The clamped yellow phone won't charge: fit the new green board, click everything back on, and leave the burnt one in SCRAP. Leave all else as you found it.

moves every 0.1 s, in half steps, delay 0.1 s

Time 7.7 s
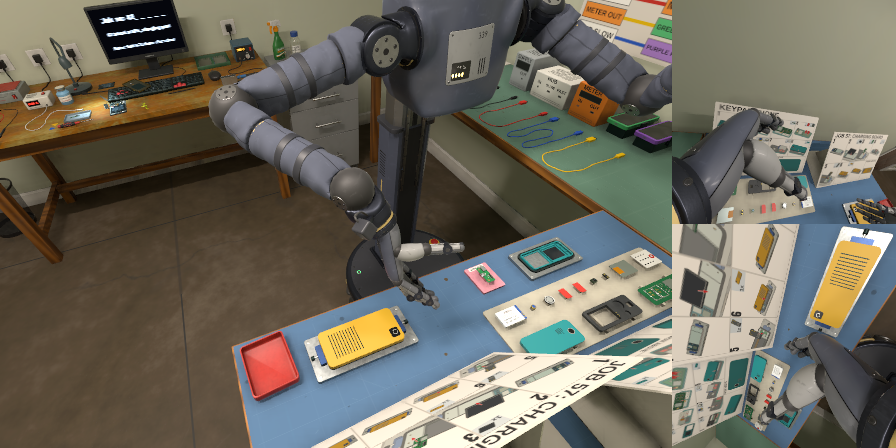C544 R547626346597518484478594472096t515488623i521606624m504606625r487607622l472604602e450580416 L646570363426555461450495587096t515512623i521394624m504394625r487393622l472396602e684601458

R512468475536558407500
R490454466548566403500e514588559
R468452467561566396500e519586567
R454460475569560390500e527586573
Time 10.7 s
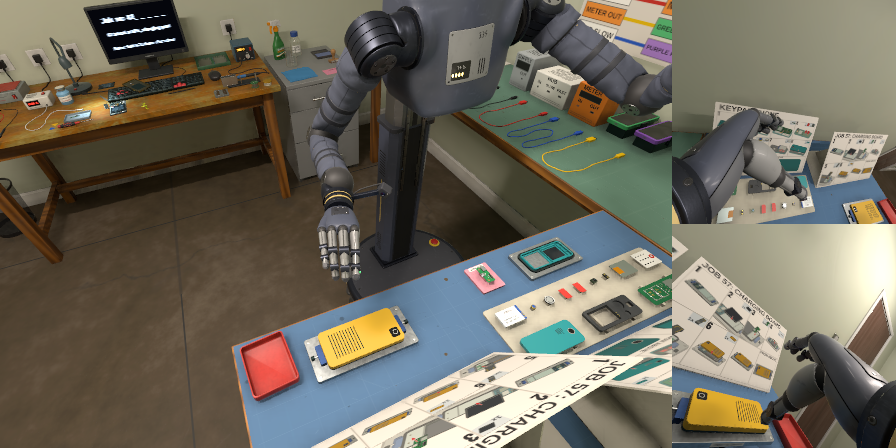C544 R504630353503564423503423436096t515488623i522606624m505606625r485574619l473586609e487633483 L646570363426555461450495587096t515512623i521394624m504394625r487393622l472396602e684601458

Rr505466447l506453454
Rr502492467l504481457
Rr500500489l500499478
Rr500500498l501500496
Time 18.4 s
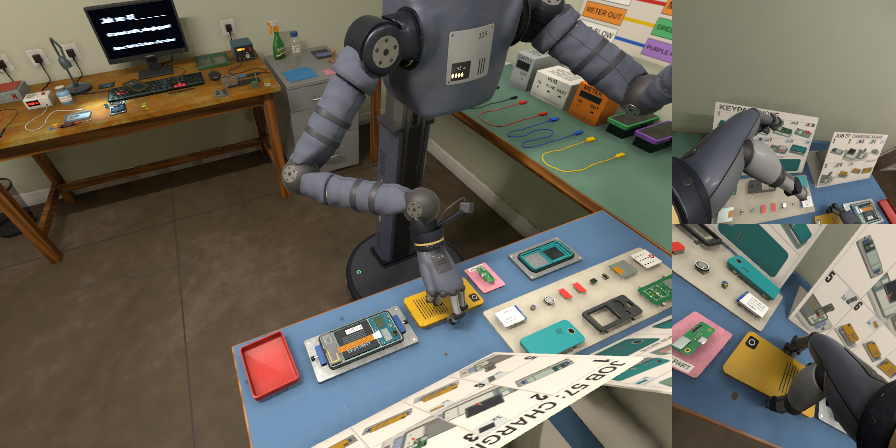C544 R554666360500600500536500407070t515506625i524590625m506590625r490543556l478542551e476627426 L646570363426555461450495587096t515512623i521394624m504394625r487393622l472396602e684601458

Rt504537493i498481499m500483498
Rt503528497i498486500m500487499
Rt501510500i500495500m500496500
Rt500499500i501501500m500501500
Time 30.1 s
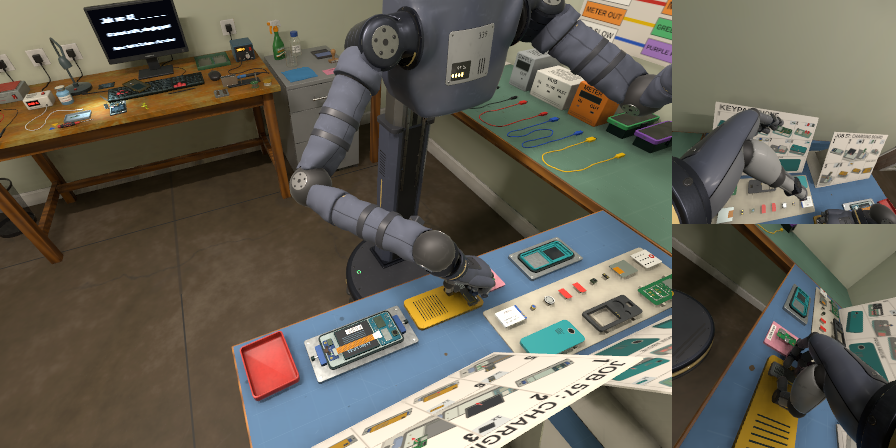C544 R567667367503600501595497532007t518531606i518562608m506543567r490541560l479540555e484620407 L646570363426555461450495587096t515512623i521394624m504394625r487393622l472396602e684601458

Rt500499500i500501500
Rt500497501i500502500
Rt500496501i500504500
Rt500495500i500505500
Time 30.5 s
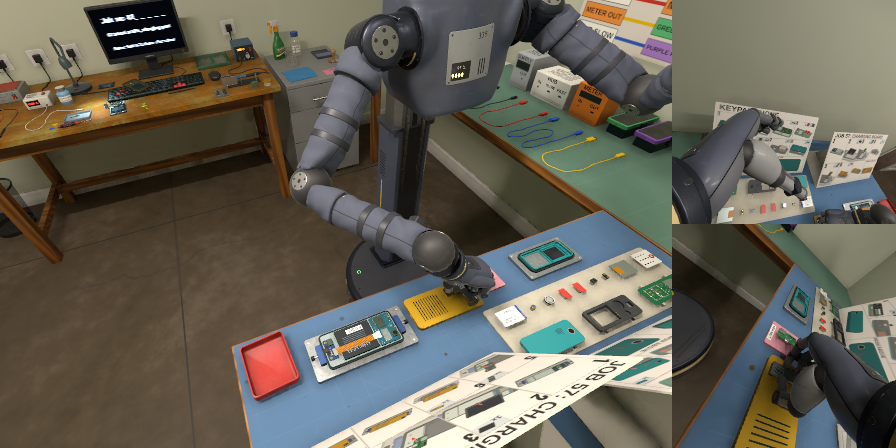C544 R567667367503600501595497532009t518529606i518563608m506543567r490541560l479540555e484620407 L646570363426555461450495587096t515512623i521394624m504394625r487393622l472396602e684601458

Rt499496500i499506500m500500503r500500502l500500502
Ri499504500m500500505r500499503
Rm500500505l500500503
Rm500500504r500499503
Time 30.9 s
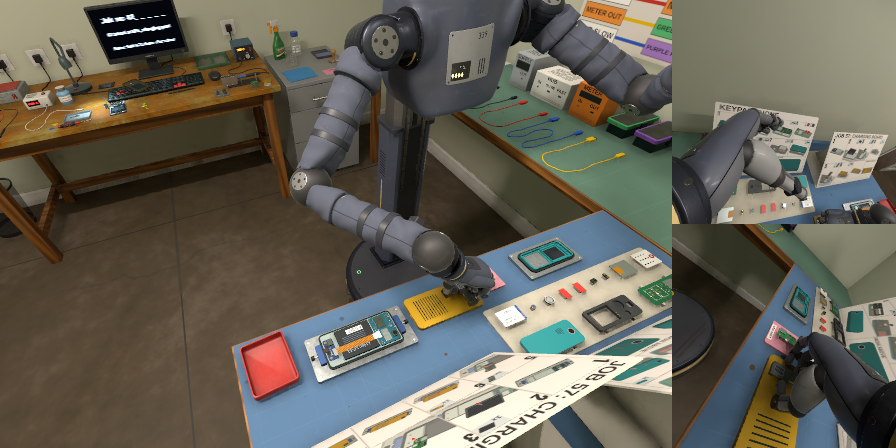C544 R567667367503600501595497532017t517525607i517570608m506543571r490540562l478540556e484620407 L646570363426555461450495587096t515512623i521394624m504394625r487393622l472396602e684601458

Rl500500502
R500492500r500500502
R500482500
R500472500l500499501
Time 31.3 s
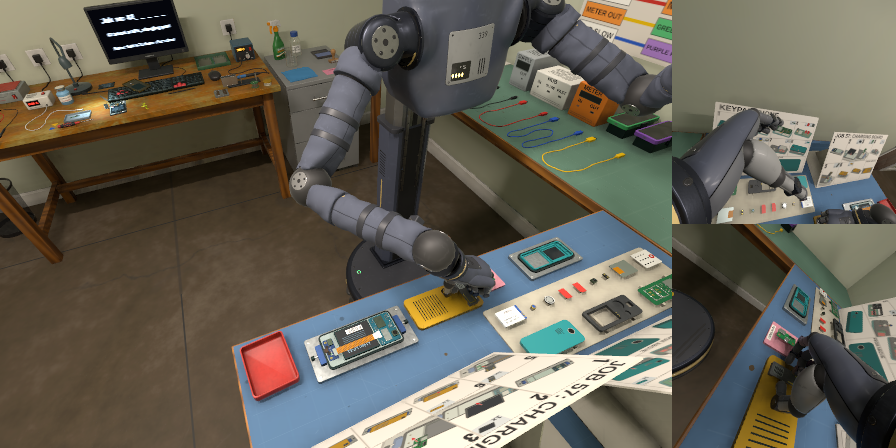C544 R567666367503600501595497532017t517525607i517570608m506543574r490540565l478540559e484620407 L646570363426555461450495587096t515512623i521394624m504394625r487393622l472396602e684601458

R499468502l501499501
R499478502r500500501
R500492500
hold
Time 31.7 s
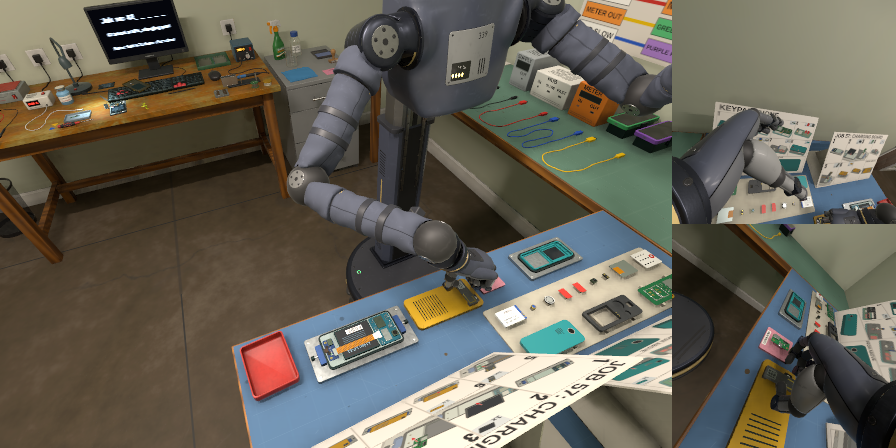C544 R566661367503600501595497532017t517525607i517570608m506543574r490540566l479539560e483618406 L646570363426555461450495587096t515512623i521394624m504394625r487393622l472396602e684601458

hold
R488488493500516500500t501504500i501495500
R474476485500532500500t501505498i501495498r500501499l500500499
R463478481500536500500t500503500i500497500r500501500l499500500
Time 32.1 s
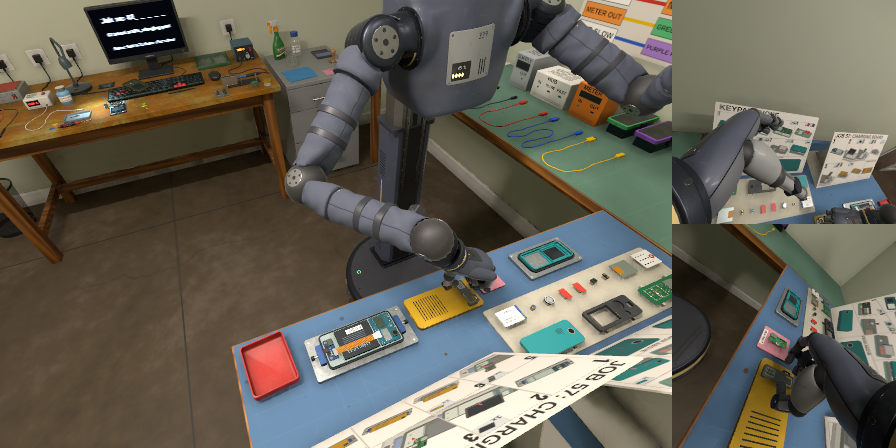C544 R565659366503600501597497524015t517526607i517567608m506543574r490540566l479539560e482618406 L646570363426555461450495587096t515512623i521394624m504394625r487393622l472396602e684601458

R459486479500536500500t500504498i500495498r500500499l500500499
R459492476500538500500t501509497i502490496m500500497r500500497l500500498
R457496475500538500500t500499500i500499500m500500501r499500500l501500500
R456500476500538500500t500497502i499504502l500500501
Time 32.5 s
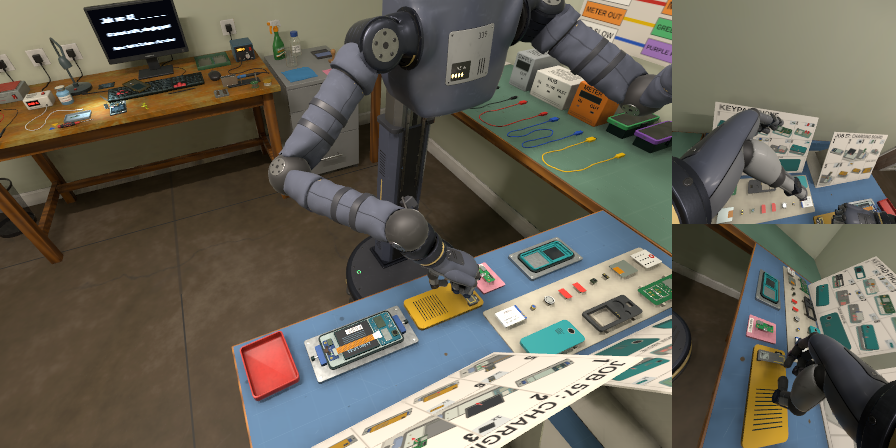C544 R556656361503600500600497496003t518534604i519559605m506543572r490540564l479539558e473615411 L646570363426555461450495587096t515512623i521394624m504394625r487393622l472396602e684601458

R458500477500538500500r500500502
R457500475500538500500t500498501
R457500475500538500500
R459500476499536502500
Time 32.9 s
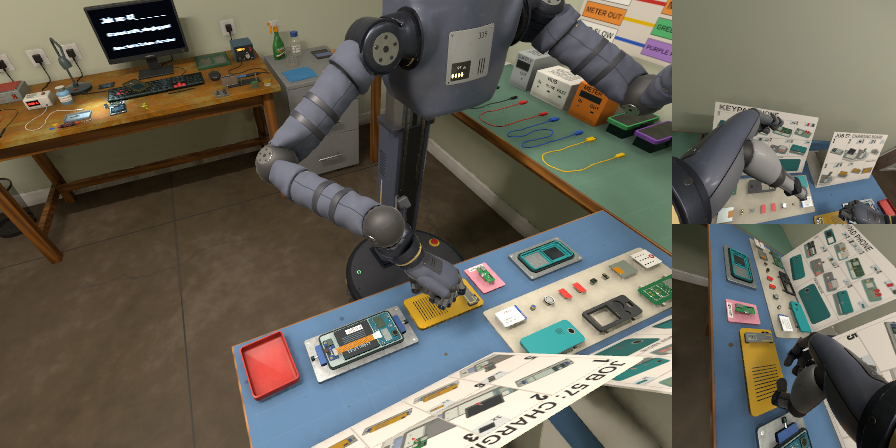C544 R546656355504600499594496467011t517529607i517565608m506543575r490540566l478539560e466611416 L646570363426555461450495587096t515512623i521394624m504394625r487393622l472396602e684601458

R459500476499536502500
R456500476500538500500
R456500476500538500500
R459500476500538500500
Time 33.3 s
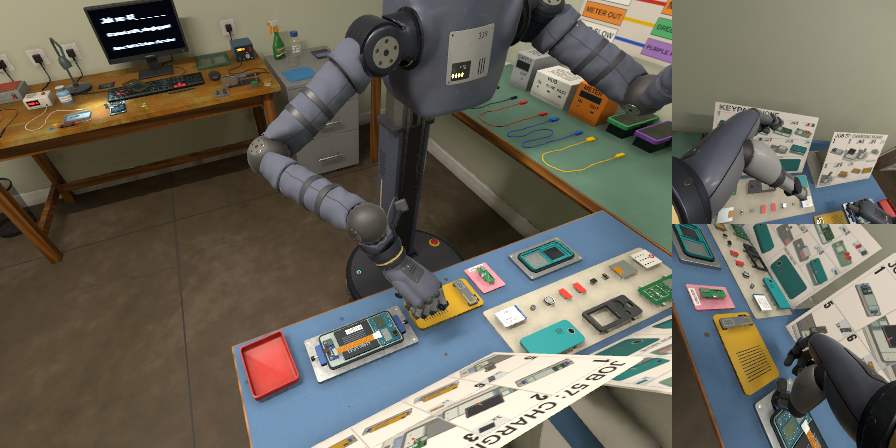C544 R537656350503600498582497442011t518529606i517565608m506543575r490540566l478539560e461609421 L646570363426555461450495587096t515512623i521394624m504394625r487393622l472396602e684601458

R459500476499538502500
R457500475499538502500
R457502475500538500500
R458504477500536500500
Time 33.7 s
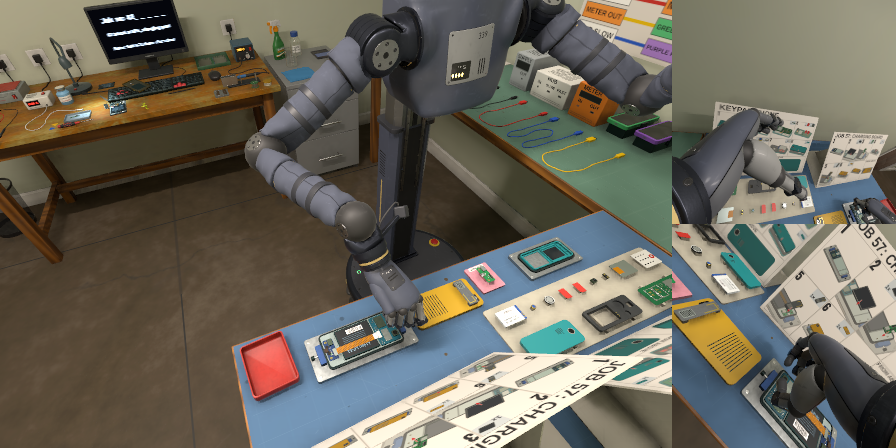C544 R527656345502600497562497421011t518529606i517565608m506543575r490540566l478539560e459608424 L646570363426555461450495587096t515512623i521394624m504394625r487393622l472396602e684601458

R458508477499536502500
R462514478499536502500
R469524482499534502500
R483534490499522502500
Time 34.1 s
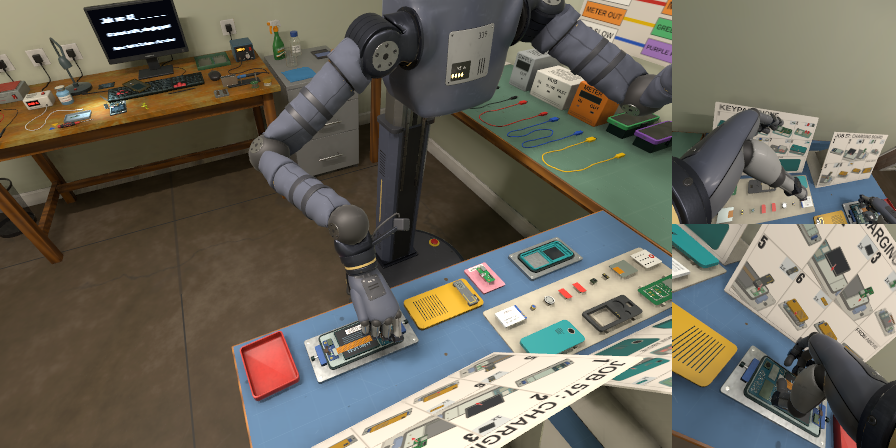C544 R518658340502600497538497408011t518529606i517565608m506543575r490540566l478539560e460612427 L646570363426555461450495587096t515512623i521394624m504394625r487393622l472396602e684601458

R495536497
R500524500500500500500
hold
hold
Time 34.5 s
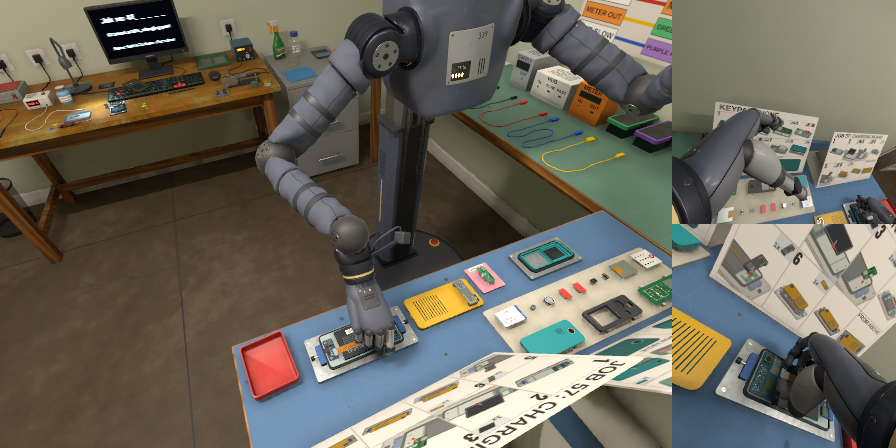C544 R517664339501600497532496405011t518529606i517565608m506543575r490540566l478539560e462616429 L646570363426555461450495587096t515512623i521394624m504394625r487393622l472396602e684601458

hold
Rt500504501i501496500
Ri501495500
Rt500504500i501495500
Ri500495500
Rt500502500i500495500
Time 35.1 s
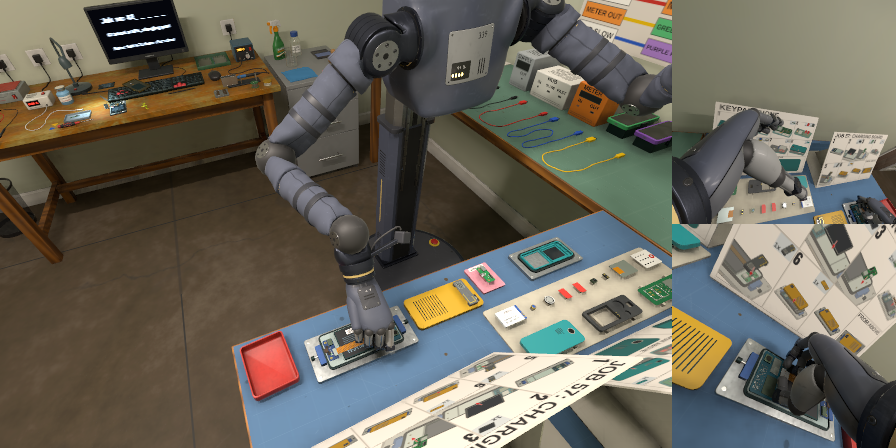C544 R517664339501600497532496405005t518532606i518561608m506543575r490540566l478539560e462616429 L646570363426555461450495587096t515512623i521394624m504394625r487393622l472396602e684601458

Ri500497500
Rt500499500i500498499
Rt501501498i501496497m500500498r500500499l500500499
Rt500504497i501494496m500500497r500500497l501500497
Rm500500497
Rt500504498m500500497r500500497l501501497
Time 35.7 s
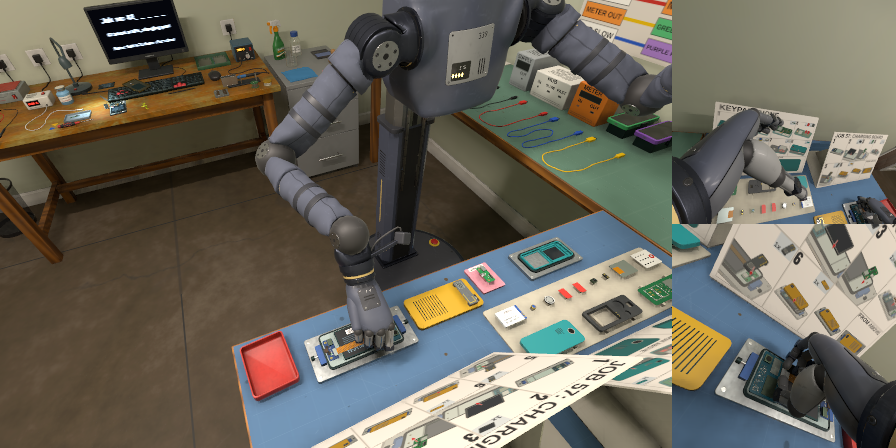C544 R517664339501600497532497405003t518533606i518559608m506543572r490540564l479539558e462616429 L646570363426555461450495587096t515512623i521394624m504394625r487393622l472396602e684601458

Rm500500497r500500497l501501497
Rm500500497
Rm500500497r500500497l500500498
hold
Rm500500497r500501497l500500498
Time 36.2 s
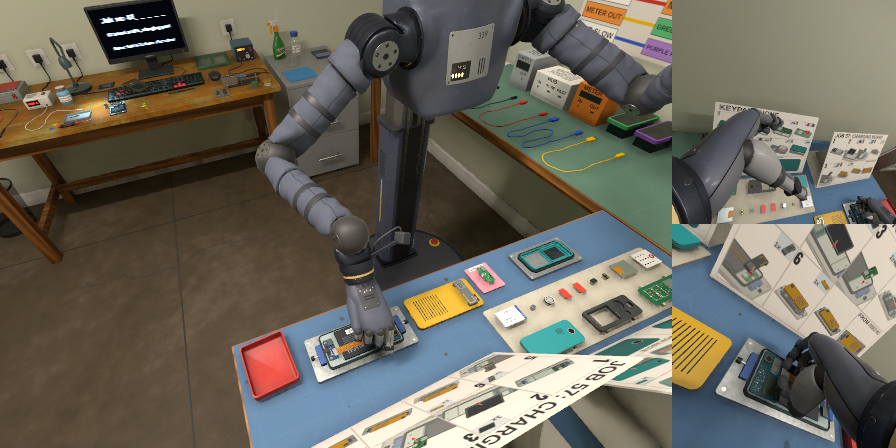C544 R517664339501600497532497405003t518534606i518559608m506543568r491540560l479540554e462616429 L646570363426555461450495587096t515512623i521394624m504394625r487393622l472396602e684601458

R500498500
R500494500m500500497l500501498
R500488500r499501498
R500484500
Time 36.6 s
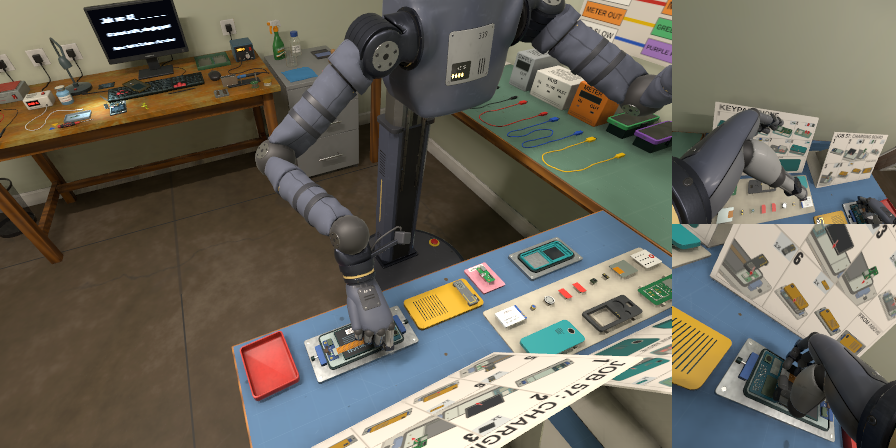C544 R517664339501600497532497405003t518534606i518559608m506543565r491541557l479540552e462616429 L646570363426555461450495587096t515512623i521394624m504394625r487393622l472396602e684601458

R500484500m500501499r499501499l500501499
R500482500
R500482500
R500484500
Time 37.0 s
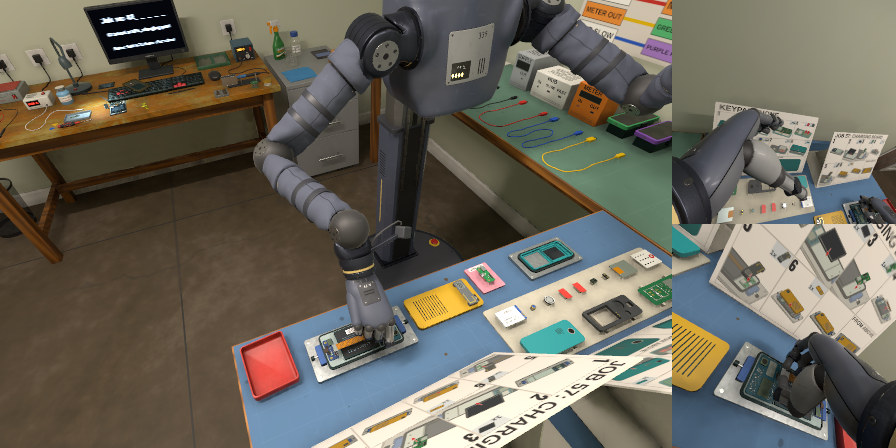C544 R517660339501600497532496405004t518534606i518559608m506544563r490542556l478542551e461614429 L646570363426555461450495587096t515512623i521394624m504394625r487393622l472396602e684601458

hold
hold
hold
R522492513
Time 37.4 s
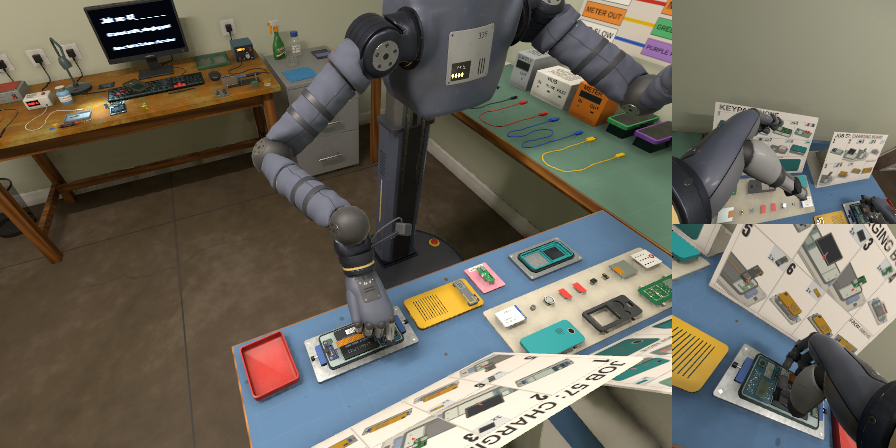C544 R517658339501600497532497405004t518534606i518559608m506544563r490542556l478542551e461614428 L646570363426555461450495587096t515512623i521394624m504394625r487393622l472396602e684601458

R548484528
R573486542
R587492549
R594498553
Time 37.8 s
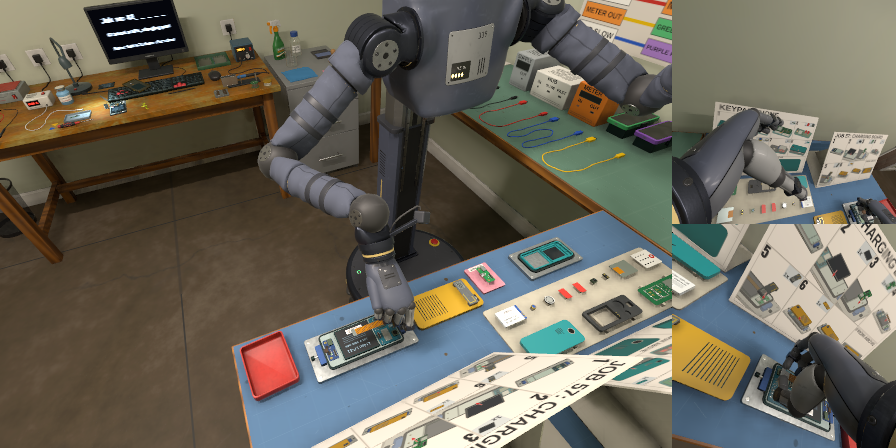C544 R529656346501600497532496405004t518534606i518559608m506544563r490542556l478542551e464617428 L646570363426555461450495587096t515512623i521394624m504394625r487393622l472396602e684601458

R594500553
R594504553
R591514551
R576534544
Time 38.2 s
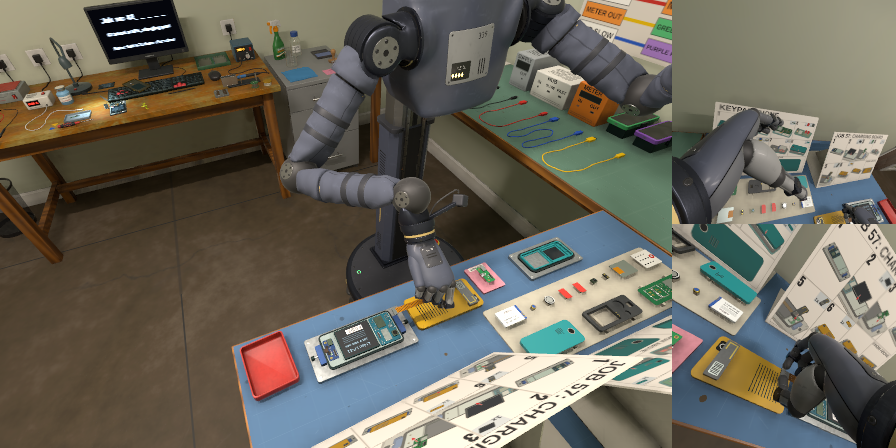C544 R549657357501600496532496405004t518534606i518559608m506544563r490542556l478542551e475627428 L646570363426556461450495587096t515512623i521394624m504394625r487393622l472396602e684601458

R557550533
R531552518
R510542506
R499524502
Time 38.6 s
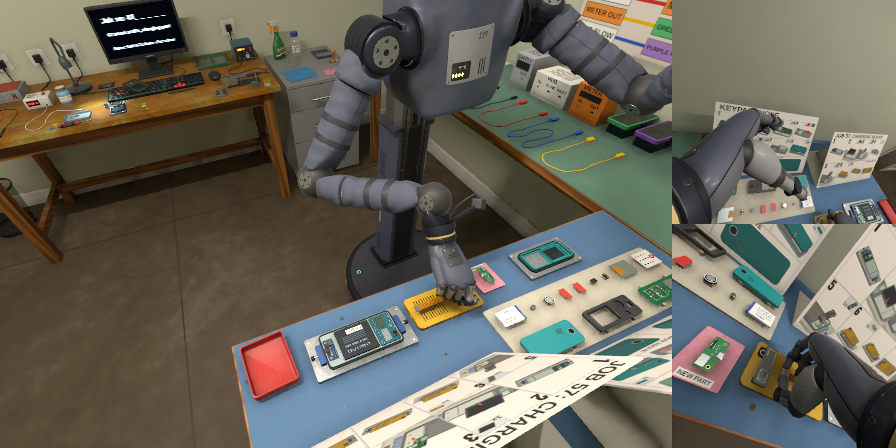C544 R560666363501600497532497405004t518534606i518559608m506544563r490542556l478542551e485634431 L646570363426555461450495587096t515512623i521394624m504394625r487393622l472396602e684601458

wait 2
R498504499
Rt500503499i501495498r500501500
Rt500501499i500498499
Rt500499500i500501500r500499500
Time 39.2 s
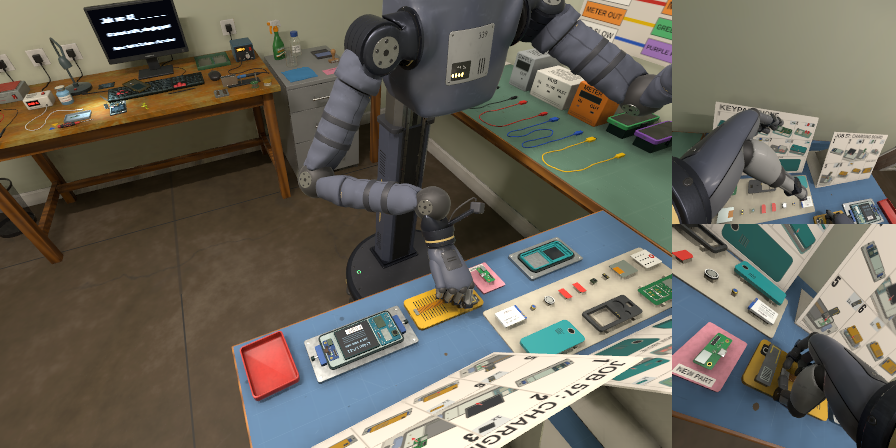C544 R560668363501600496532496405004t518534606i518559608m506544563r490542556l478542551e485634432 L646570363426555461450495587096t515512623i521394624m504394625r487393622l472396602e684601458

Rt500497501i500502500r500499500
Rt500496500i500504500
Rt500495501i499505500
hold
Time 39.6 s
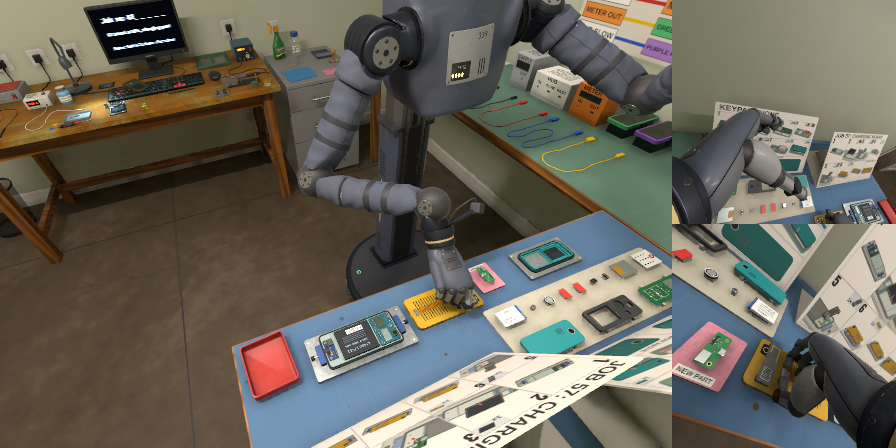C544 R560668363501600497532496405007t518531605i518561607m506544563r490542556l478542551e485634432 L646570363426555461450495587096t515512623i521394624m504394625r487393622l472396602e684601458

Rt500497501i499503501
R500500500t500497501
R499494502
R499486502
R500472500t500501500m500499503r500499502l500499501
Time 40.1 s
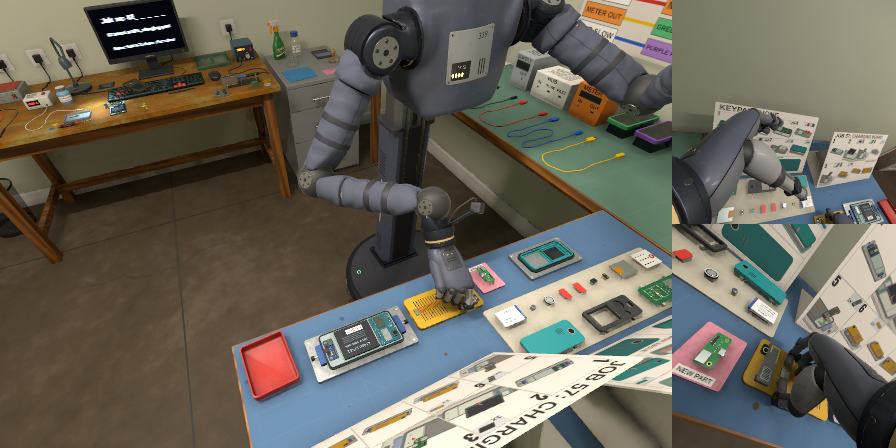C544 R560668363501600497532497405012t518528606i517565608m506544563r490542556l478542551e485634432 L646570363426555461450495587096t515512623i521394624m504394625r487393622l472396602e684601458

R501466498m500500506r500499506l501498505
R501476498m500500506l500499504
Rm500500506l501498504
Rm500500505r500500502l500499504
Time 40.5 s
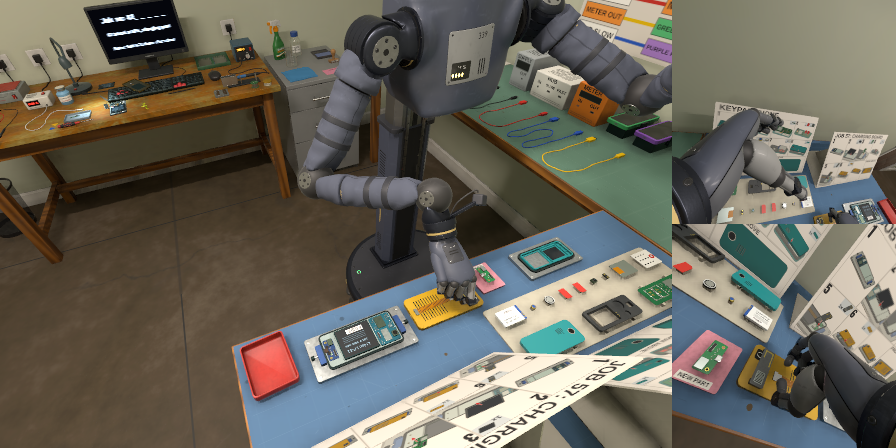C544 R560662363501600497532496405011t518529606i517565608m506544569r490540561l478540555e485634430 L646570363426555461450495587096t515512623i521394624m504394625r487393622l472396602e684601458

Rr500500502l501499504
R496498500t500503501i501497500m500500503r500500504
R485482494t500503499i501496498m500500501r500500502
R469466486t500502500i500498500r500500502
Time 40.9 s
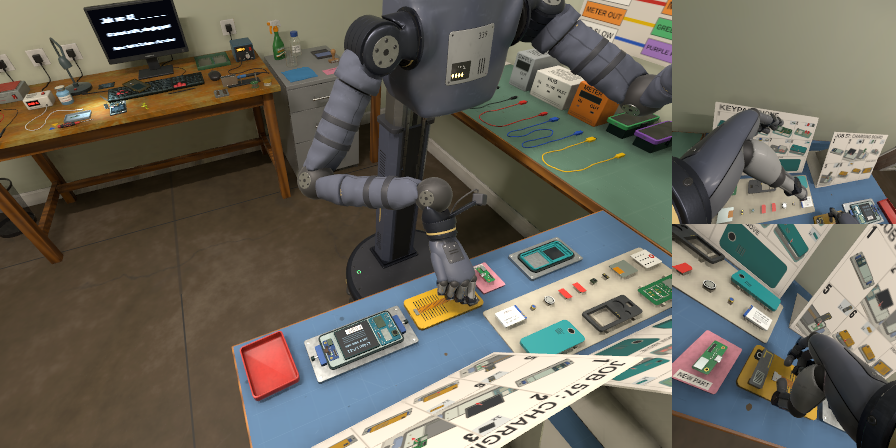C544 R559662363501600497532496405011t518529606i518565608m506544574r490540564l479539559e485634430 L646570363426555461450495587096t515512623i521394624m504394625r487393622l472396602e684601458

R442470473t500503499i500497499m500500499r500499500
R422482463t500500501i500500501m499500500r500500501
R412490460t500502499i501497499r500500499
R410496459t500499500i500501500m500500501r500500501
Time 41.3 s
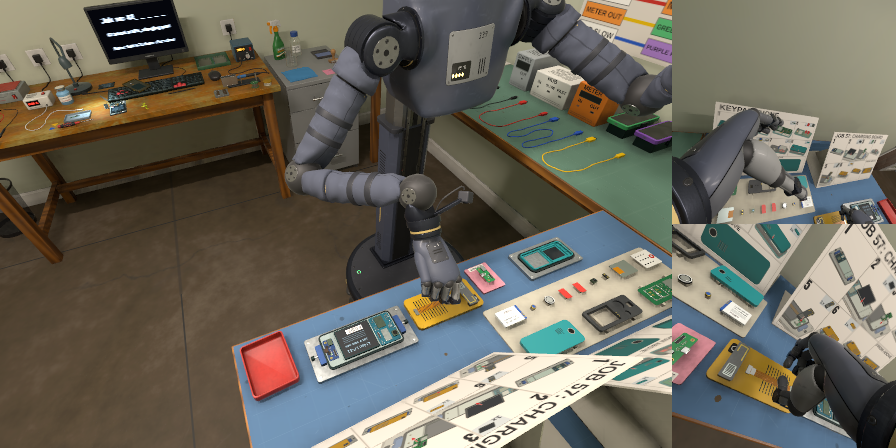C544 R548656357501600497532497405005t518533606i518561607m506544573r490540566l479539559e476628429 L646570363426555461450495587096t515512623i521394624m504394625r487393622l472396602e684601458

R411500457t500499500
R411500457r500500501
R409498458
R409498458
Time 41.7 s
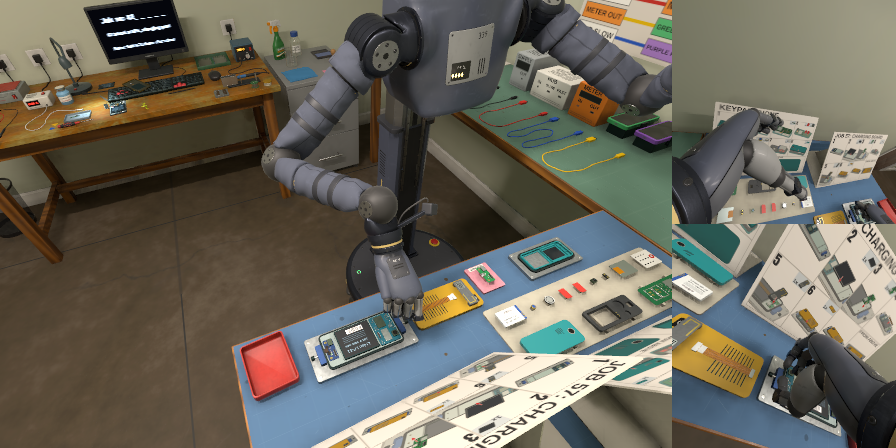C544 R526656347501600497532497405007t518532606i518562607m506544574r490540566l479539559e461615431 L646570363426555461450495587096t515512623i521394624m504394625r487393622l472396602e684601458

R411500457
R411500457
R410502459
R412506460
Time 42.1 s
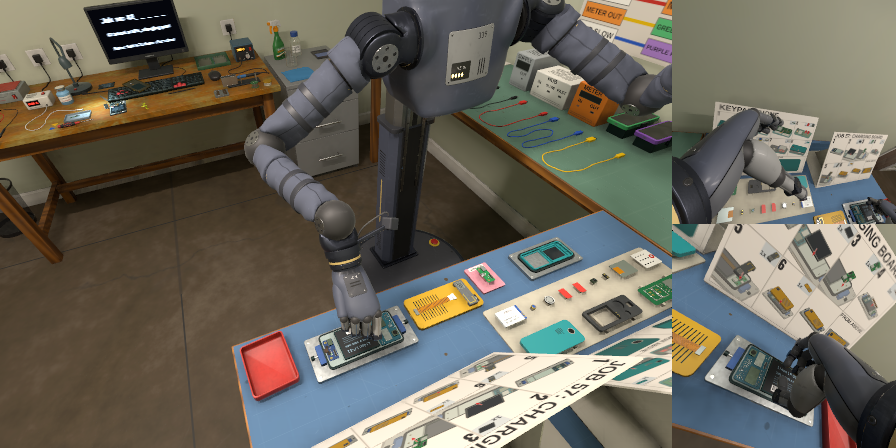C544 R508656339501600497532497405007t518532606i518562607m506544574r490540566l479539559e456609431 L646570363426555461450495587096t515512623i521394624m504394625r487393622l472396602e684601458

R425520466
R443532474
R470536487
R491534495
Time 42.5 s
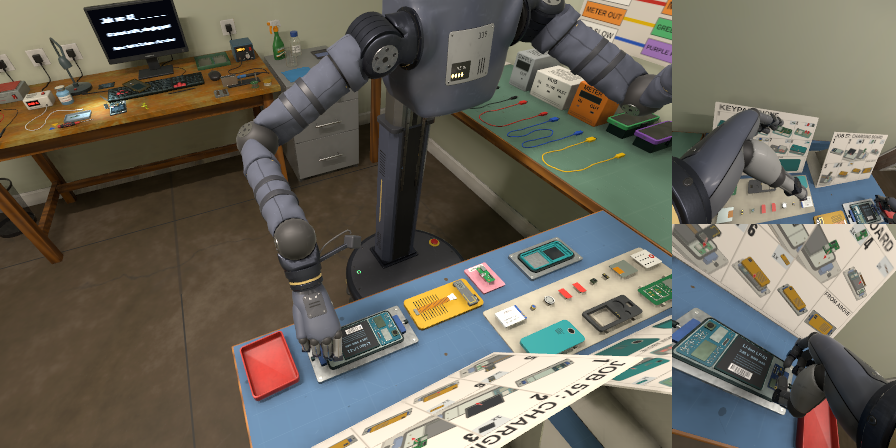C544 R492660332501600497532497405007t518532606i518562607m506544574r490540566l479539559e454605430 L646570363426555461450495587096t515512623i521394624m504394625r487393622l472396602e684601458

R500520500
hold
hold
hold
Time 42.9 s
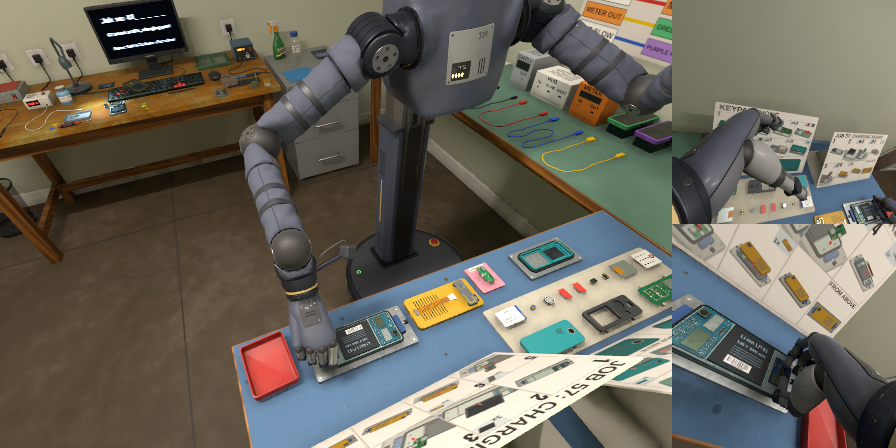C544 R491664331501600497532497405007t518532606i518562607m506544574r490540566l479539559e455606430 L646570363426555461450495587096t515512623i521394624m504394625r487393622l472396602e684601458

Rt500504501i500496501
hold
R500502500t500504500i501495500
Ri501494500
R500500500t500501500i501494500
Rt500498500i500495500
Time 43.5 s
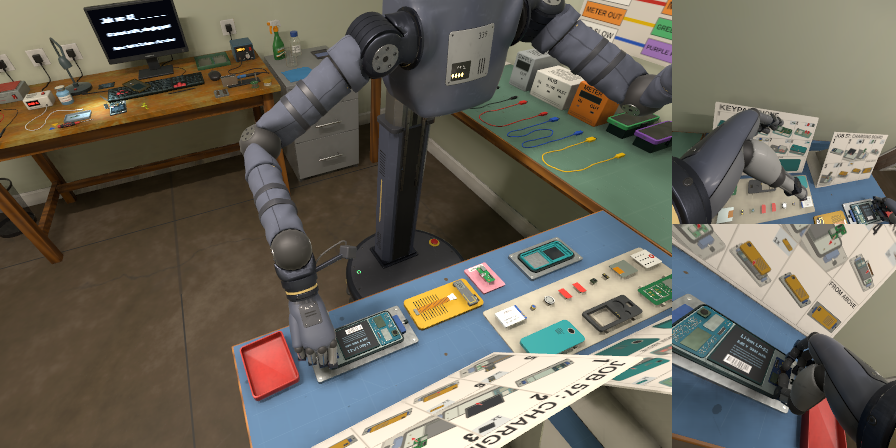C544 R491664331501600497532497405000t518536606i519557608m506544574r490540566l479539559e455606430 L646570363426555461450495587096t515512623i521394624m504394625r487393622l472396602e684601458

Rt500500499i500498498m500500499r500500499
Rt501503497i501496496m500500497r500500497l500501498
Rt501506497i502493495l501500497
Rm500500497r500500497l501500497
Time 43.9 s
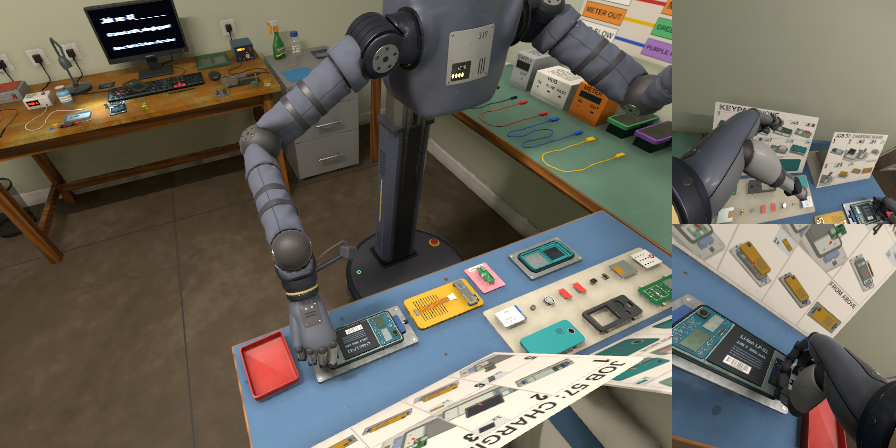C544 R491664331501600497532497405000t518536605i519556608m506544573r490540565l479539558e455606430 L646570363426555461450495587096t515512623i521394624m504394625r487393622l472396602e684601458

Rt500507497i501491495m500500497r500500497l501500497
Rm500500497r500500497
Rm500500497r500500497l500500498
Ri502491495m500500497r500500497l500500498
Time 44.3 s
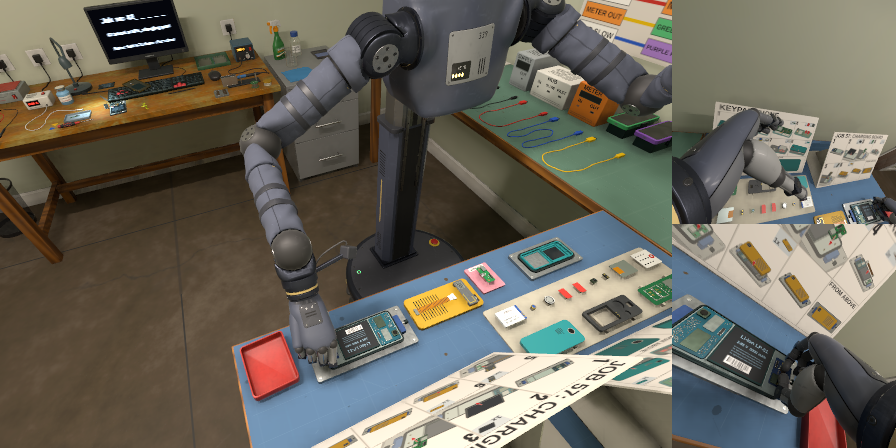C544 R491664331501600497532497405000t517536606i518556608m506544569r490540561l479539555e455606430 L646570363426555461450495587096t515512623i521394624m504394625r487393622l472396602e684601458

Rm500500497l500500498
R499498502
R499494502m500500497r500501498l500501499
R499490502
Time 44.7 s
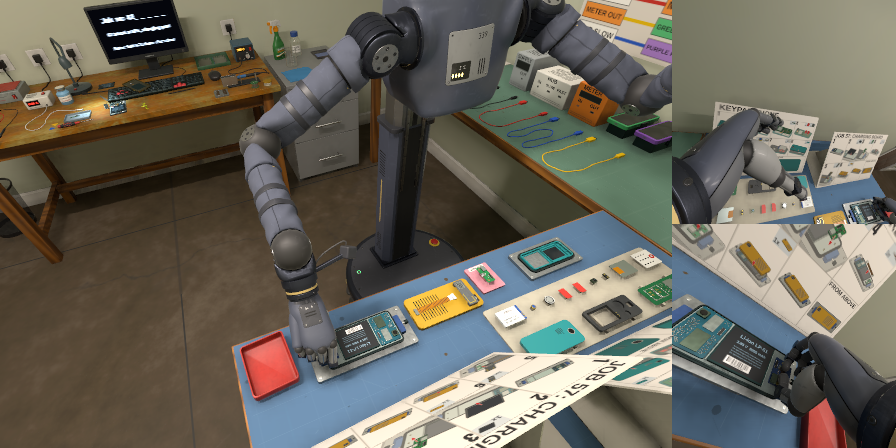C544 R491664331501600497532497405000t518536606i519556609m506544566r490540559l479539553e455606430 L646570363426555461450495587096t515512623i521394624m504394625r487393622l472396602e684601458

R499486502
R502484501m500501499r499501499l500501499
R502484501
R500482500
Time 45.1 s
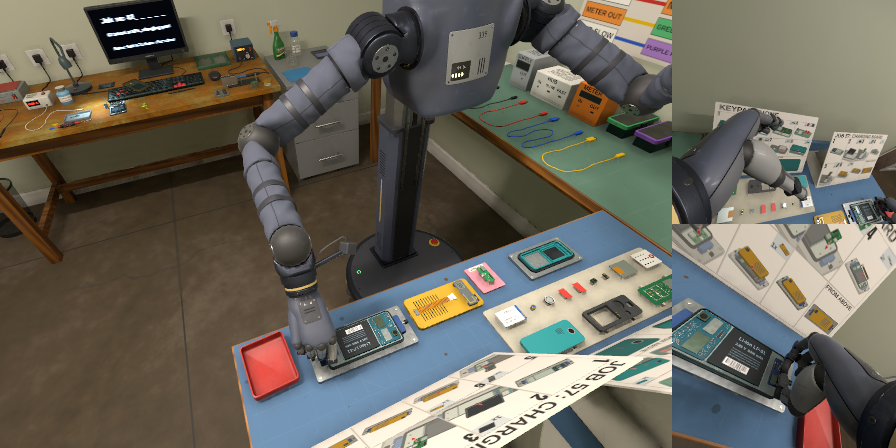C544 R491662331501600497532496405000t518536606i519555609m507544563r490541557l478541552e454605430 L646570363426555461450495587096t515512623i521394624m504394625r487393622l472396602e684601458

R500482500t501507496r500502499l500501499
R500486500
hold
hold
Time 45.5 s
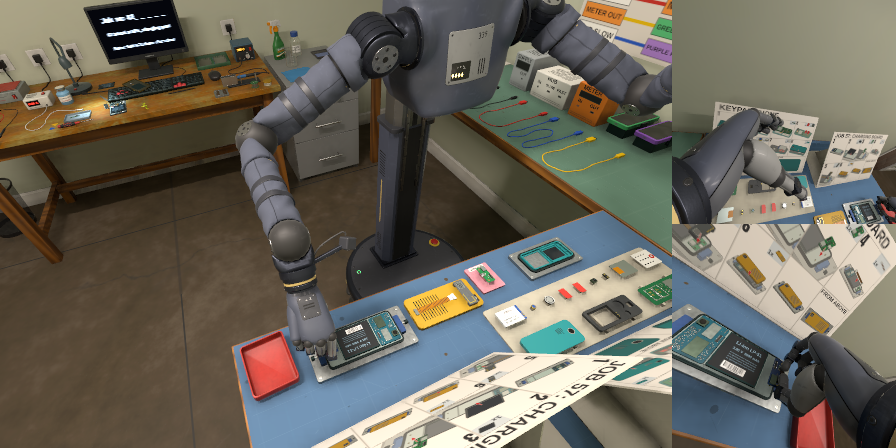C544 R491658331501600497532496405000t518536606i519555609m506545563r490543556l478542551e453604430 L646570363426555461450495587096t515512623i521394624m504394625r487393622l472396602e684601458

hold
R477496496
R449492491500498500500
R426494487
R414498485500496500500
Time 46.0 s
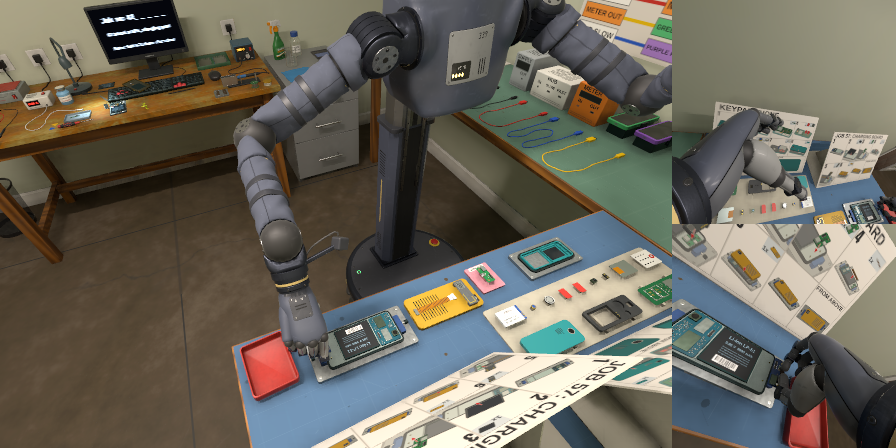C544 R486658330501600497533497406000t518536606i519555609m506545563r490543556l478542551e452602430 L646570363426555461450495587096t515512623i521394624m504394625r487393622l472396602e684601458

R412502483
R420506486500498500500
R443512490500498500500
R466516494
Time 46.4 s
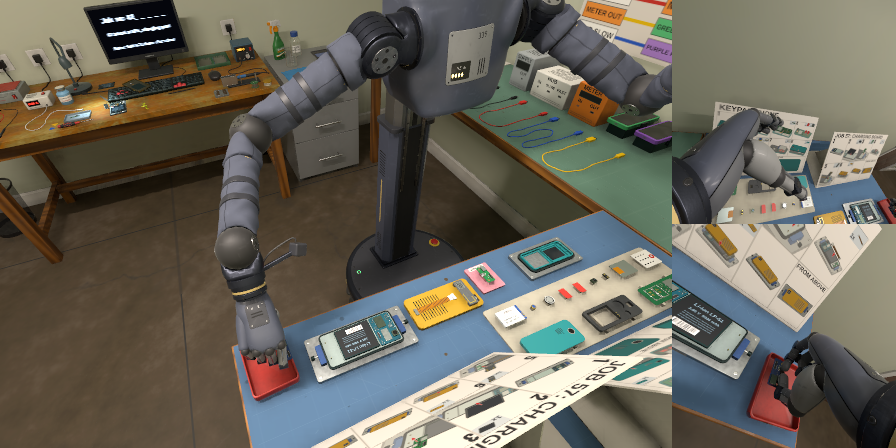C544 R467658327502600497535497406000t518536606i519555609m506545563r490543556l478542551e451599429 L646570363426555461450495587096t515512623i521394624m504394625r487393622l472396602e684601458

R485514498
hold
R500500500499500502500
hold
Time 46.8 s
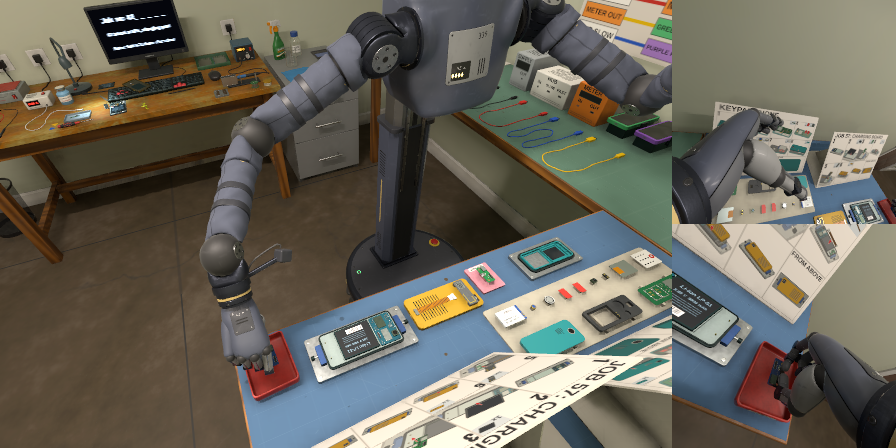C544 R463661326502600497535496407000t518536606i519555609m506545563r490543556l478542551e452601428 L646570363426555461450495587096t515512623i521394624m504394625r487393622l472396602e684601458

R499502502
R493516500
R487530499500498500500
R489536498
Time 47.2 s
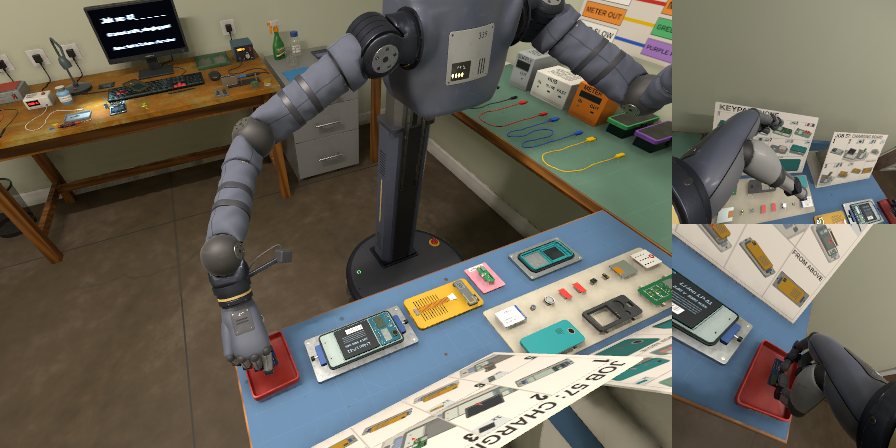C544 R462662327501600496535496407000t518536606i519555609m506545563r490543556l478542551e453601428 L646570363426555461450495587096t515512623i521394624m504394625r487393622l472396602e684601458

R496532500
R500518500
R500504500
hold
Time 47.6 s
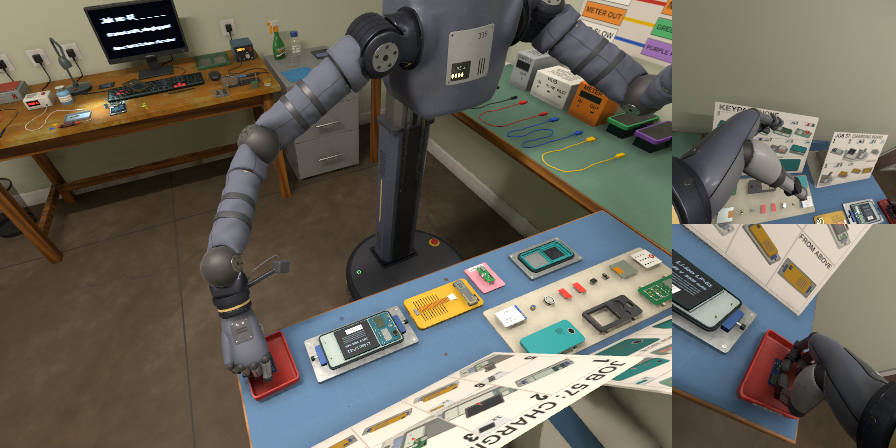C544 R461668326501600497536496407000t518536606i519555609m506545563r490543556l478542551e455605427 L646570363426555461450495587096t515512623i521394624m504394625r487393622l472396602e684601458

hold
Rt501506497i500494497
Rt500502499i500498499
Rt500499500i500501500
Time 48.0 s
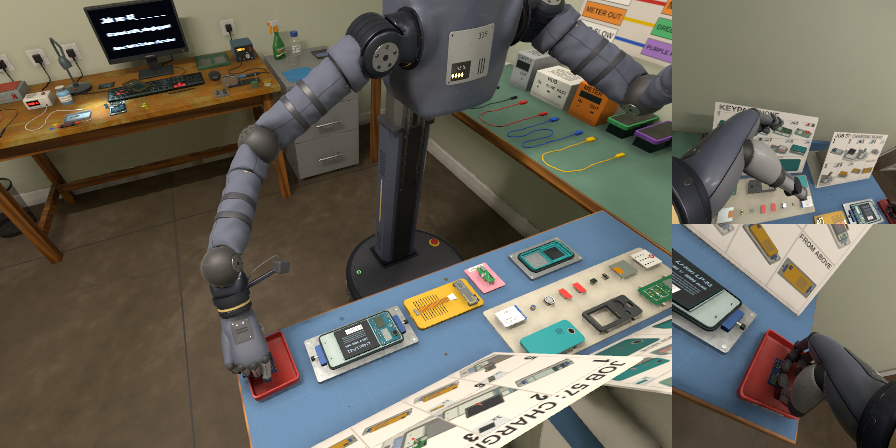C544 R461668326501600496536496407000t518536606i519555609m507545563r490543556l478542551e455605427 L646570363426555461450495587096t515512623i521394624m504394625r487393622l472396602e684601458

Rt500498500i500502500
Rt500496502i500504500
Rt500496500i500506499m500499503r500499502l500499502
Rt500499500i499505499m500499507r500499504l500499503
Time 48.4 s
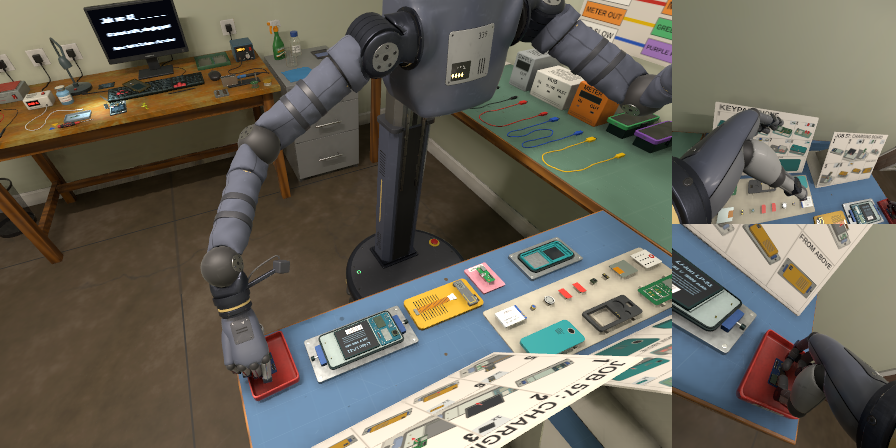C544 R461668326501600496536496407004t518533607i519558609m507545563r490543556l478542551e455605427 L646570363426555461450495587096t515512623i521394624m504394625r487393622l472396602e684601458

Rt500500499m500498507r500497505l501498506
Rm500500506r500499506l500499504
R500492500m500500505r500500504
R500484500m500500502r500500504l500500502
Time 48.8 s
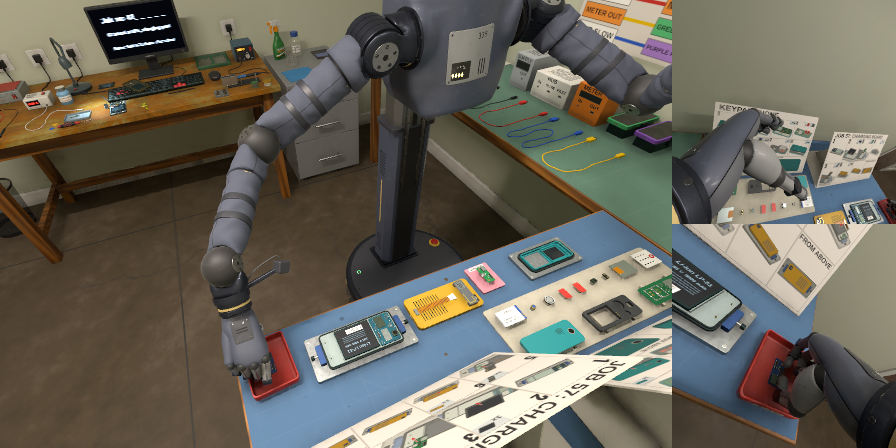C544 R461668326501600496536496407006t517532606i518562608m507543571r490540562l478540556e455605427 L646570363426555461450495587096t515512623i521394624m504394625r487393622l472396602e684601458

R500472500m500500502r500500502
R499464502r500500502
R499462502r500500501l501500501
R500468500
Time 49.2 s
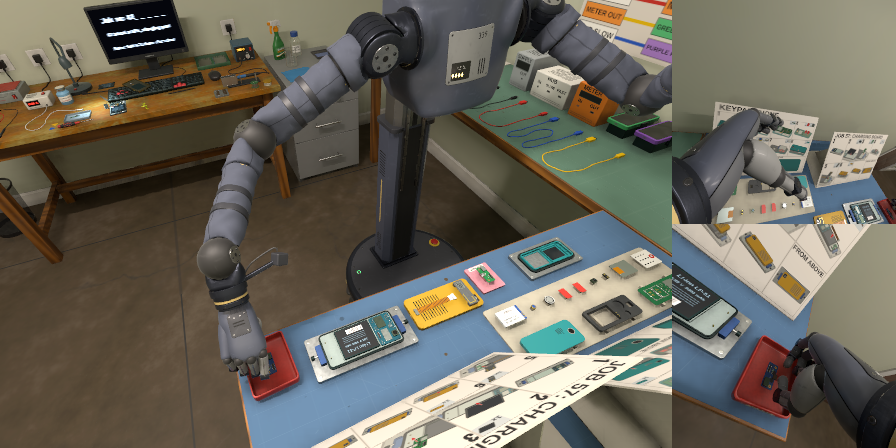C544 R461662326501600496536496407006t517532606i518562608m507543574r490541565l478540558e453602428 L646570363426555461450495587096t515512623i521394624m504394625r487393622l472396602e684601458

R501480498l500500501
hold
Rl500499501
hold
R505498503t500495501i500504500
